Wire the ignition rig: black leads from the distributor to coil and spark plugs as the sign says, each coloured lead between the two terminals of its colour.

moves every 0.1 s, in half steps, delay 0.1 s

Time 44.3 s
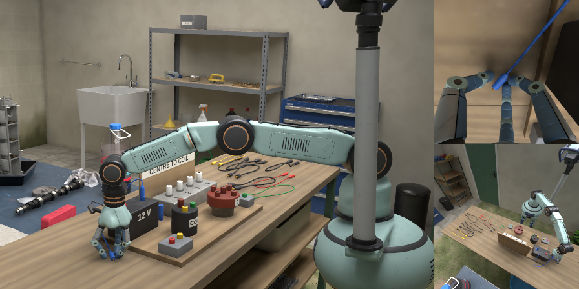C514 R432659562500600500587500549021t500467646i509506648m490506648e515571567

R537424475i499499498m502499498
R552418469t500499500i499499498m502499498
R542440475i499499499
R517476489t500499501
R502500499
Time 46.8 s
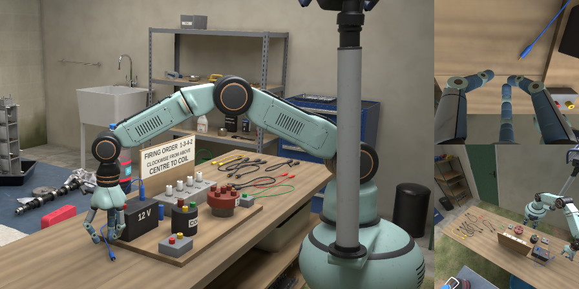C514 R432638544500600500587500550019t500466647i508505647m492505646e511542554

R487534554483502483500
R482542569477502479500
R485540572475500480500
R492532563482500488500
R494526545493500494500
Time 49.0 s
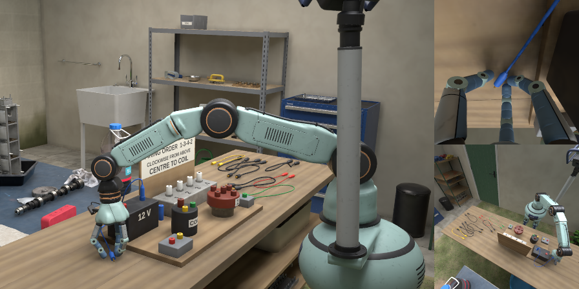C514 R432658561510599489591495540019t500466647i508505647m492505646e504560566

hold
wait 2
R500506500t500506500i495497500m504498501
R500510500
Rt500506500m504497500
Rt500506500
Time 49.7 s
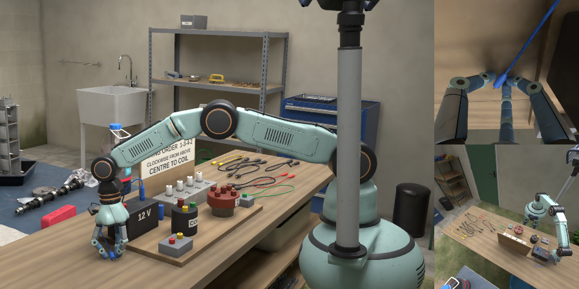C514 R432659562510599490591495540014t500470647i507504648m493504648e504560566

Rt500506500
R500504500t500506500
Rt500505498i492496495m509496495
Rt500512495i482490488m519490488
Rt500520490i474485479m527485479
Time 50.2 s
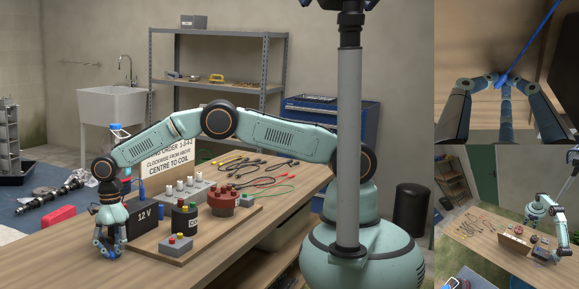C514 R432659562510599490591495540009t500476647i506503648m493503648e504560566

Rt500521490i472485477m528485477
Rt500521490i472485477m528485477
hold
hold
R501472502501500502500
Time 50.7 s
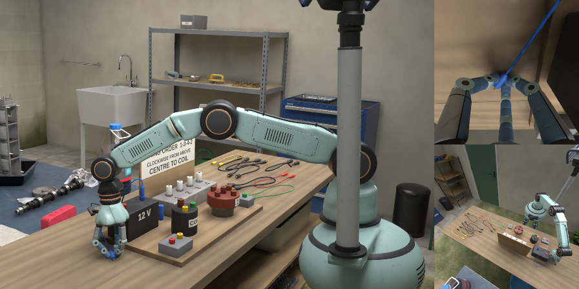C514 R432659562510599490591495540006t500477646i505501647m495501647e504560566

R501440502501498508500
R500410506501492519500
R503394514503486529500
R501386519506482536500
R502386521508480542500
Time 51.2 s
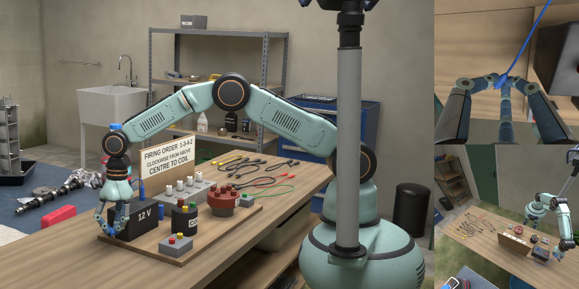C514 R432638564493599492588510547006t500477646i505501647m495501647e511541566

R502394521510480541500
R500396523513480544500
R499402526515482545500
R501408530517484545500
R498416539519486544500
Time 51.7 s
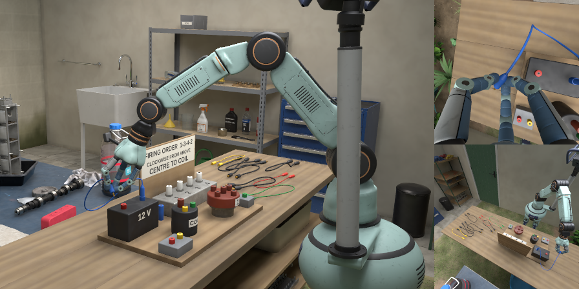C514 R431610571454589498567536565006t500477646i505501647m495501647e533514567

R496424551523486543500
R493440571527490541500
R493462586530494540500
R506494598535498534500
R525522604536500527500
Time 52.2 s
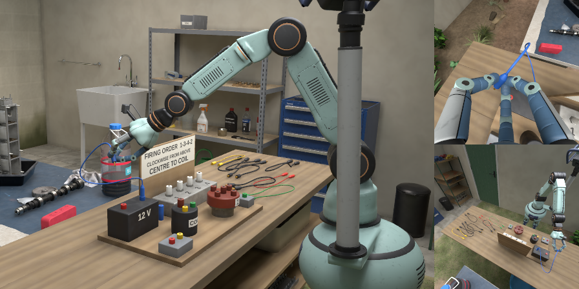C514 R429593589424564511545539580006t500477646i505501647m495501647e547504570

R544544597535500519500
R557558581535500512500
R567566568533502509500
R570568559532502505500
R569574557528502500500
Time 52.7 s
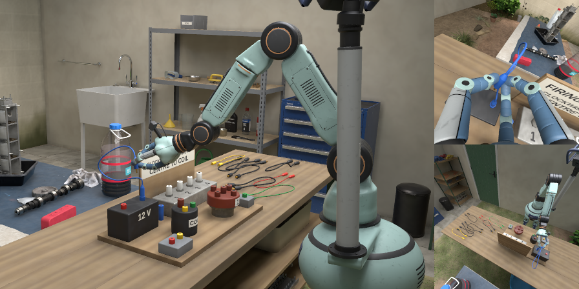C514 R444607612416546529541517590006t500477646i505501647m495501647e545507578

R565576552525504497500
R553576542518504495500
R537572529510504494500
R520562514504502494500
R506548504500502494500
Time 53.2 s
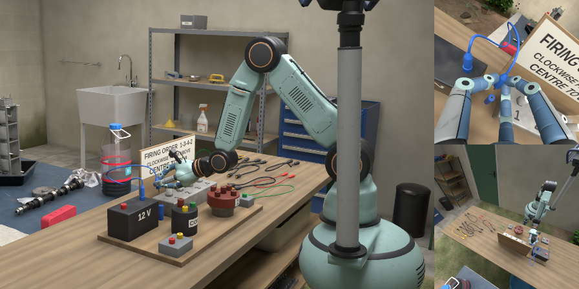C514 R458627624419544539543500590006t500477646i505501647m495501647e535517588

R500526500
R500508500
hold
hold
hold
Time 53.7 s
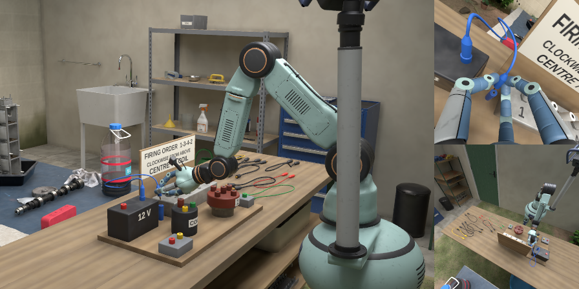C514 R458632624420546539544500590006t500477646i505501647m495501647e532521589

hold
hold
hold
hold
R501512504
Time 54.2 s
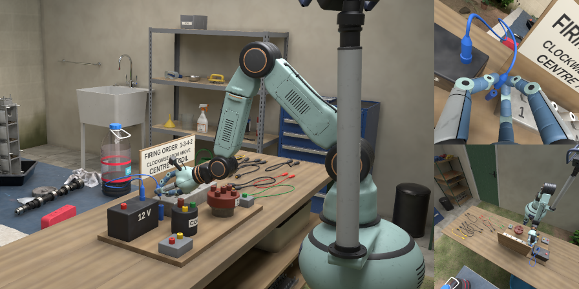C514 R458632624420546539544500590006t500477646i505501647m495501647e532521589

R503522507
R501522508
R500516504
hold
hold
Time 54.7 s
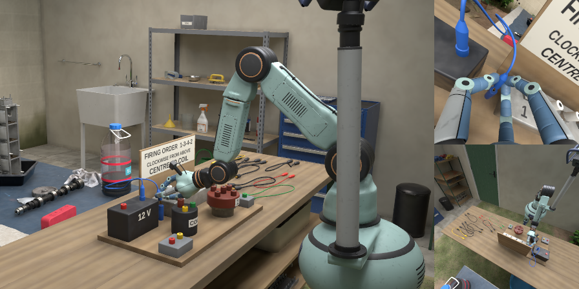C514 R459636625420546539544500590006t500477646i505501647m495501647e530524591

R500500500
hold
hold
R500504500
R500508500499500498500
R503510501
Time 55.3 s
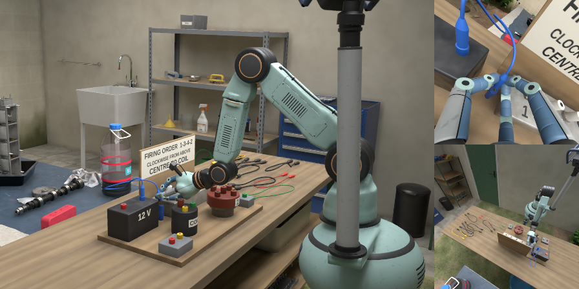C514 R459637625420546539544500590006t500477646i505501647m495501647e529525592

R506508500
R507508497
R507510495
R507510495
R507510497
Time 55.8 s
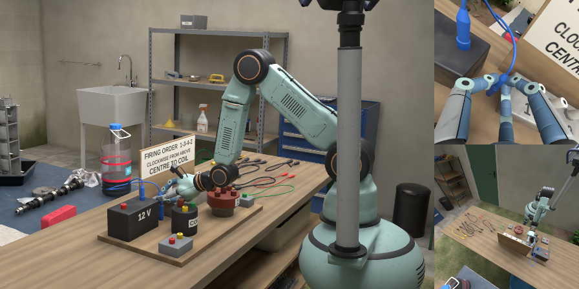C514 R460639625420546539544500590006t500477646i505501647m495501647e528526592

hold
R500500500500500500500
hold
Rm528486477
hold
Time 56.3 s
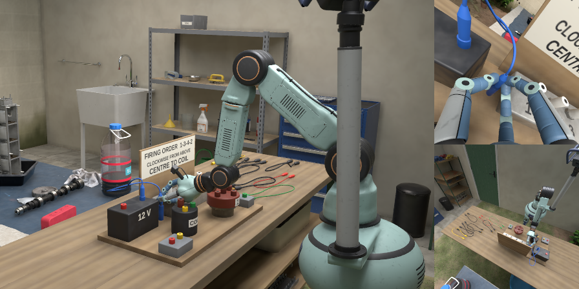C514 R460639625420546539544500590006t500477646i505501647m495501647e528527592

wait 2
Rt500522489i471485476m529485476
R502502499499498498500t500532481i461480459m538480459
R506502498t500535478i459478454m541478454
R506506500i459478453m541478453
R504510500t500534478
R504514499
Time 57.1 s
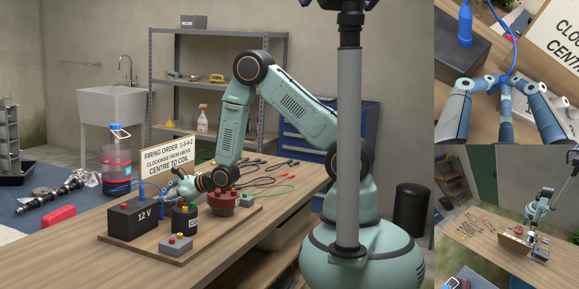C514 R460640625420546538543500590005t500478646i505501647m496501647e528527593

R504518499
R503518501
R503520501
R503520501
hold
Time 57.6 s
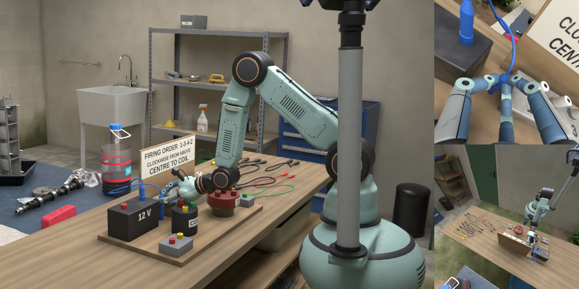C514 R460641624420546538543500590005t500478646i507500647m498501646e527528593

Ri457479452
hold
hold
R501520502
R501524502
hold
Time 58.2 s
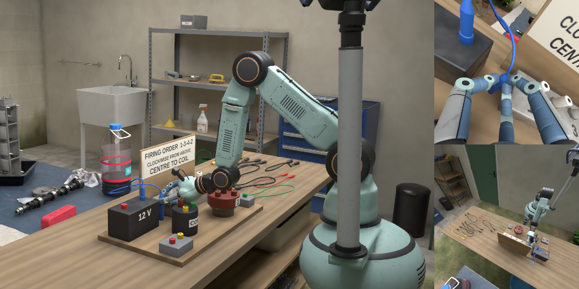C514 R461641624420546538543500590004t500478645i507501647m498501646e527528593

hold
R501514502502500499500m537478454
R501506502
R501504502
hold
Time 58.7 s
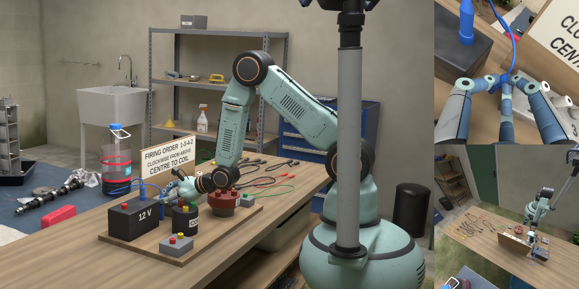C514 R461641624420547538543500590004t500479645i507501647m498501646e528527593

Rm538478453
hold
Rt500516491i468484472m526485477
Rt500481499i501504499m493504503
Rt500481499m490506504
Rt500479499m489508504
Rt500496501m487508504
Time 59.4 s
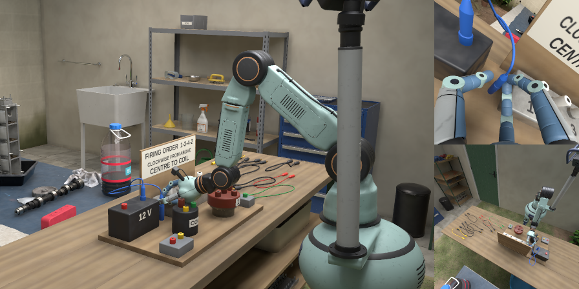C514 R461641624421547539544499590019t500463644i510504647m497503648e528527593

Rt500508501m485507504
Rt500513502m484507505
Rm483506505
Rm483504505
Rm483503506
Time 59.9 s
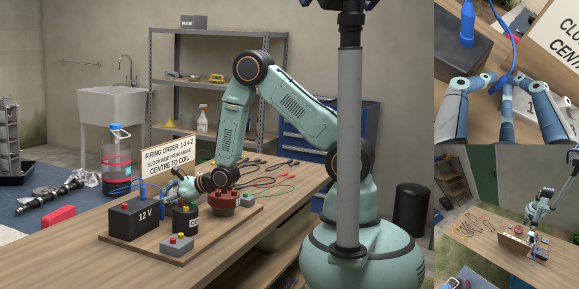C514 R461640624421547539543499590014t500473646i510505647m495504648e528527592

Rm483502506
Rm484500505
Rm486499504
R504508500m488497502
R528502494497502499500m490497500
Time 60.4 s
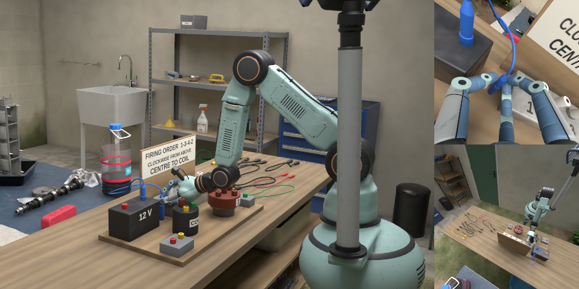C514 R461640625421547539543499590013t500474646i509505647m493503650e528527593

R551490487498502494500m492497499
R549460494507496491500m496502498
R540434499518490486500m506505498
R523428508529484480500m507504499
R506434515532480472500m504503499
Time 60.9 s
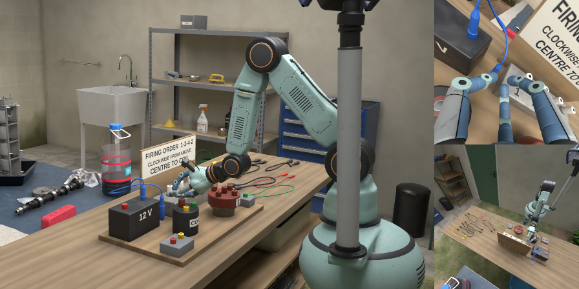C514 R471631623424551539539488591015t500474646i508505647m490503647e536517590

R498442518533476470500
R498448518532474471500
R498450518532474471500
R498452518529474469500m499501500
R496456519529472469500
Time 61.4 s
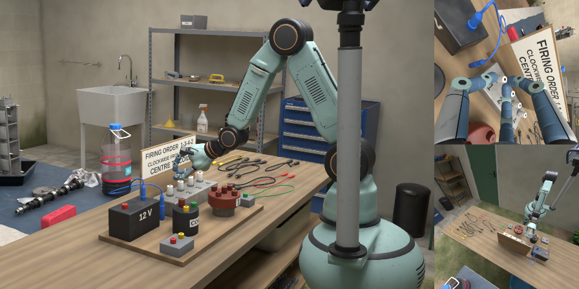C514 R472616628430560539509453588014t500474646i508505647m492504647e552504584

R495456519528470468500
R495458521526470468500
R495460521523470472500
R496474517517476478500
R498484511511484485500
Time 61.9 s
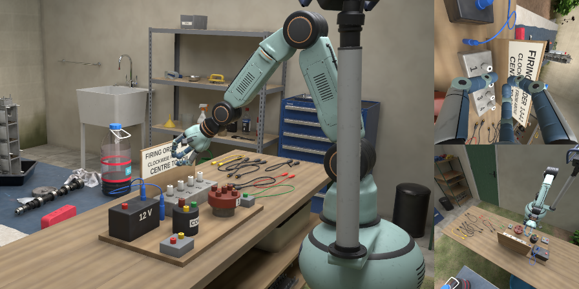C514 R471605633438569536470436571015t500474646i508505647m491505647e561499580

R497488508508488488500
R500486511508490488500
R501486513508490488500
R499482513511482485500
R494474517515472477500
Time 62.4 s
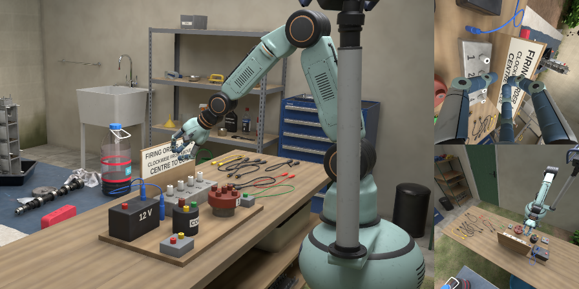C514 R471601636442574535454435560015t500474646i508505647m491505647e562498580

R494468524515464473500
R494466528514460471500
R494466530516460470500
R494470530515462473500
R494470530513460473500
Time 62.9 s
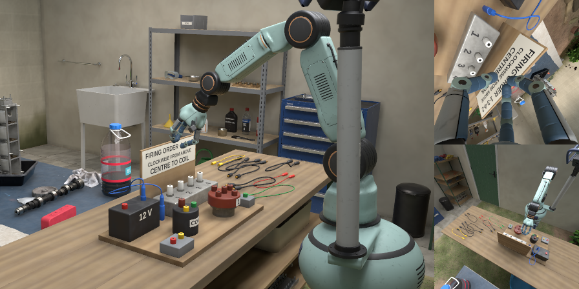C514 R469592643452583529422445530015t500474646i508505647m491505647e562499581

R495470532511458472500
R495470532511456474500
R493472533510456477500
R494472534508456477500
R493472537507456478500
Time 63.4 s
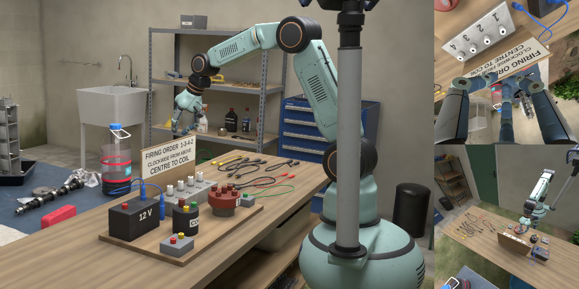C514 R468584651463591520407465490015t500474646i508505647m491505647e558502587

R493472537505454481500
R494472539505452481500
R492472540506452483500
R492472542506452487500
R492470546506452489500
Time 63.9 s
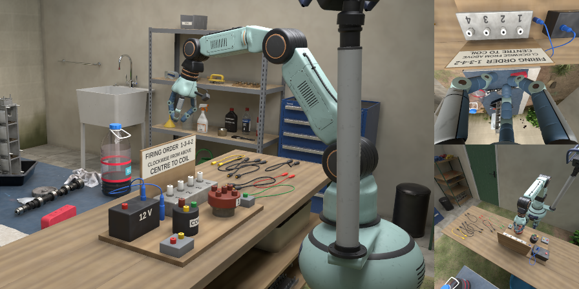C514 R467576661473596511416483448015t500474646i508505647m491505647e550511597

R493468548507452491500
R491470544508456493500
R492472540507462497500
R495478532508472499500
R497482525507480502500
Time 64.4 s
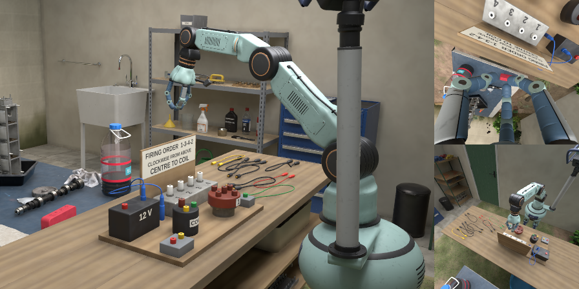C514 R465568673477597507443492418015t500474646i508505647m491505647e542524609

R497490514504490500500
R498496507503496501500
hold
hold
hold
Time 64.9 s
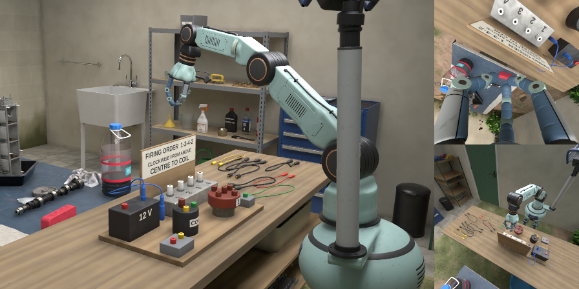C514 R465566676476597508449494414015t500474646i508505647m491505647e540528612

hold
B499499501
B498497502
B497495503
B496494503
B495493504
B494491505
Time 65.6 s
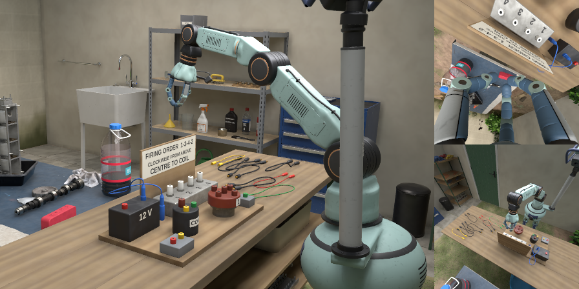C514 R466566676475597508450494414015t500474646i508505647m491505647e542528613

B493490507
B492489507
B491487508
B490486509
B489484510
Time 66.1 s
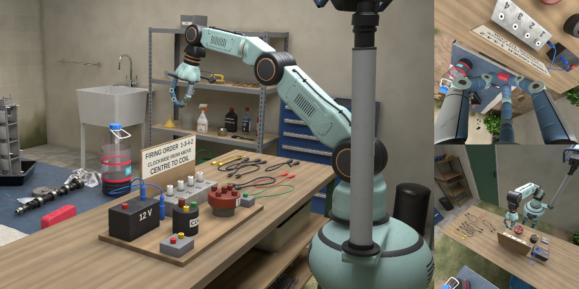C514 R469566676475597507452494412015t500474646i508505647m491505647e547528615

B488483510
B487482511
B486480512
B485479513
B484478513
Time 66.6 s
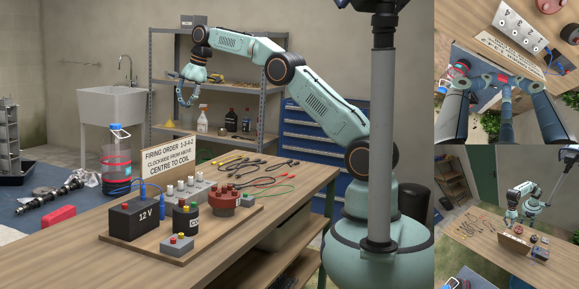C514 R476566675475597506456494411015t500474646i508505647m491505647e555528618

B484477514
B483475515
B483474516
B482473517
B480472517
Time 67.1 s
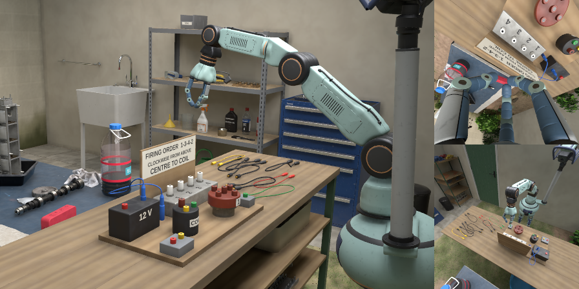C514 R484566676475597505461494408015t500474646i508505647m491505647e567528623

B480471517
B479470518
B479469519
B478468520
B477467521
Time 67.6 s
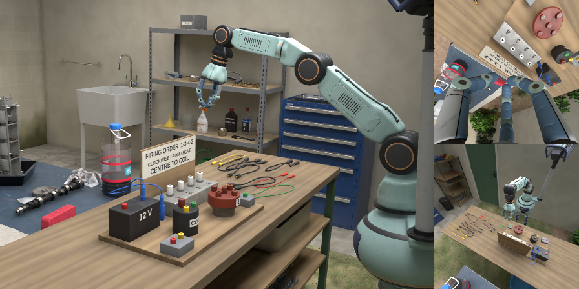C514 R494566677474597503467494406015t500474646i508505647m491505647e580528630

B477466520
B476465521
B475464522
B475464522
B475463522
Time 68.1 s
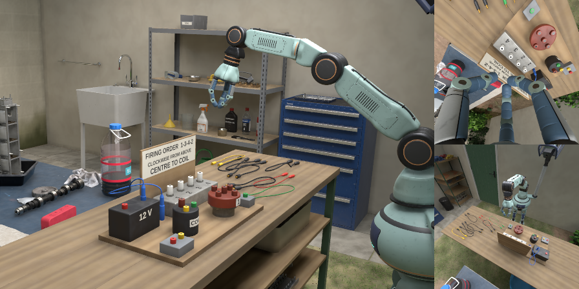C514 R505566679474597501475494403015t500474646i508505647m491505647e595528639

B474462523
B474462523
B474462524
B473460525
B473460524
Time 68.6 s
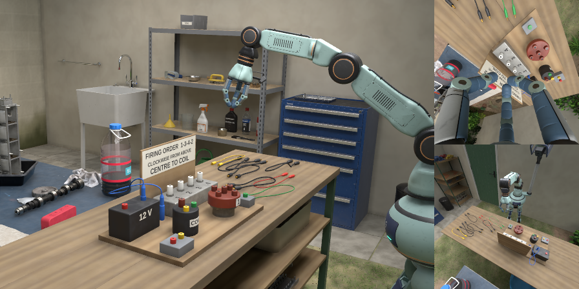C514 R518566682474597499484494402015t500474646i508505647m491505647e611528650

B472459524
B473460524
B472460525
B472459525
B472459525
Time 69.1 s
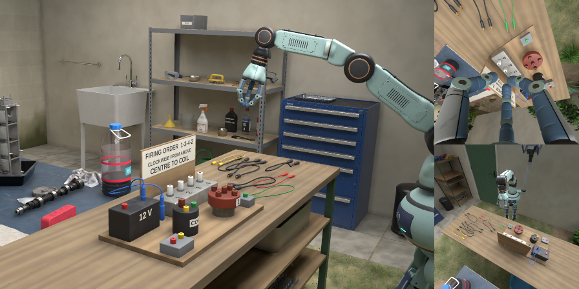C514 R531566687475597496493494400015t500474646i508505647m491505647e627528664

B472459525
B472458525
B472458525
B472459525
B472459525
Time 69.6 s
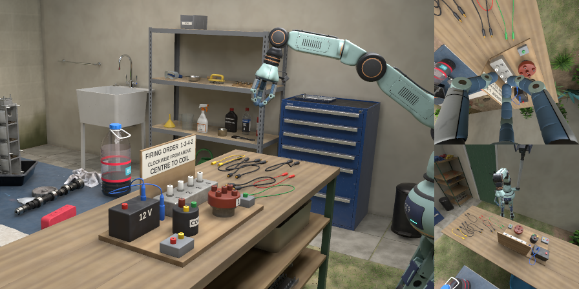C514 R544566693475597494503494400015t500474646i508505647m491505647e641528679

B472459525
B472459525
B472459525
B473460524
B472459525
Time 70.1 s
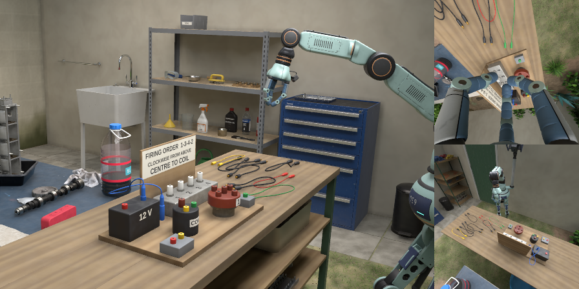C514 R556566701476597491512494401015t500474646i508505647m491505647e654528696

B473461524
B473461524
B474462523
B474461524
B475463523
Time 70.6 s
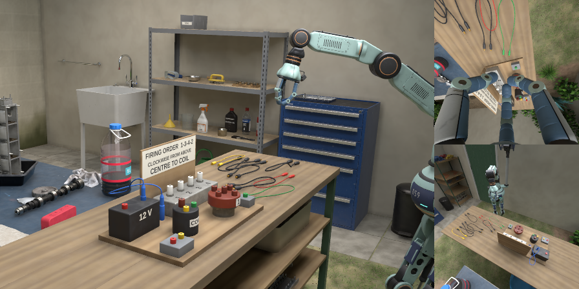C514 R567566708477597489521494403015t500474646i508505647m491505647e665528713

B475463522
B475463522
B476465522
B476466521
B476466520
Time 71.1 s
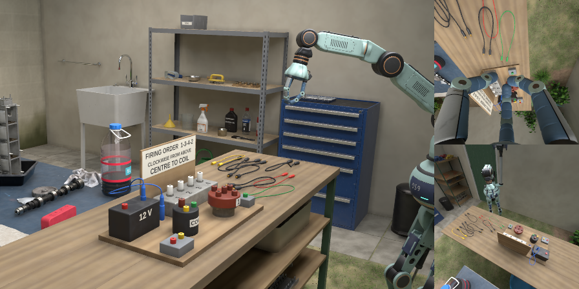C514 R576566717478597487530494405015t500474646i508505647m491505647e674528730

B477467520
B478468520
B479469519
B479470518
B480471517
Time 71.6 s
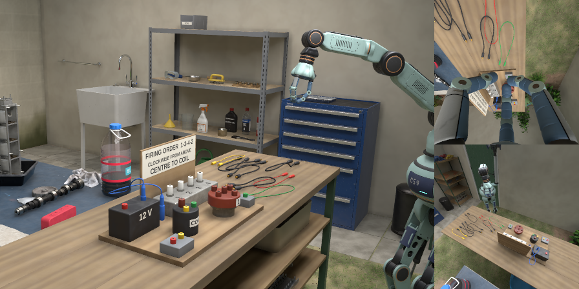C514 R584566725479597486537494407015t500474646i508505647m491505647e680528746

B481472517
B482473517
B483475516
B483475515
B483476514
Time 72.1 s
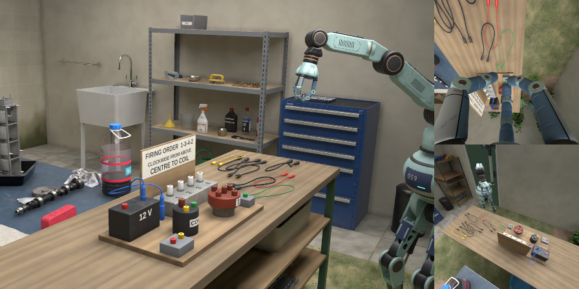C514 R590566732480597484543494410015t500474646i508505647m491505647e684528759

B484478514
B485479513
B487481512
B487482511
B488483510
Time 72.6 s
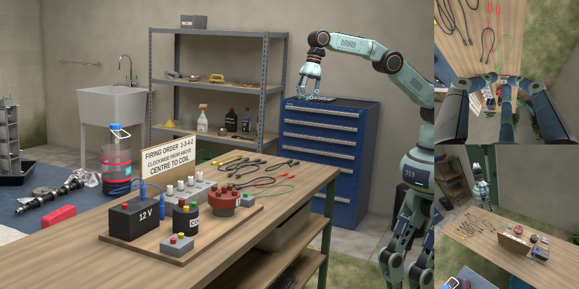C514 R594566738481597483547494412015t500474646i508505647m491505647e687528770

B489484509
B490486509
B491487508
B492489507
B493490506
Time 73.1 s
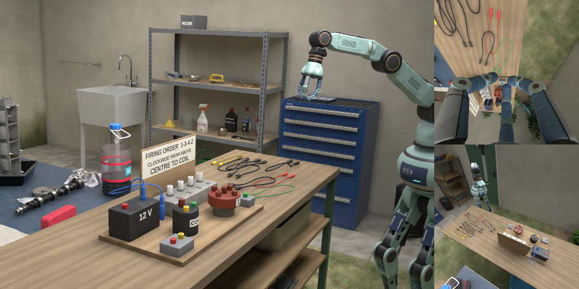C514 R597566743481597482551494414015t500474646i508505647m491505647e689528778

B494492505
B496493504
B496494503
B497496503
B498498502
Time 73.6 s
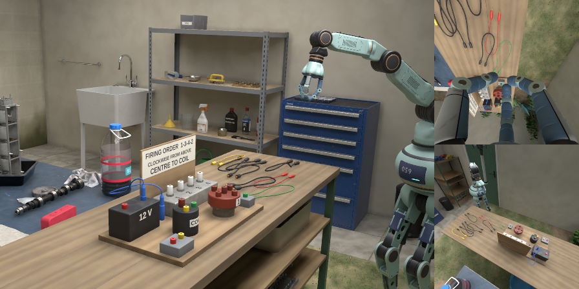C514 R598566745481597482552494415015t500474646i508505647m491505647e690528782

hold
B499498501
B498495503
B496490505
B494486507
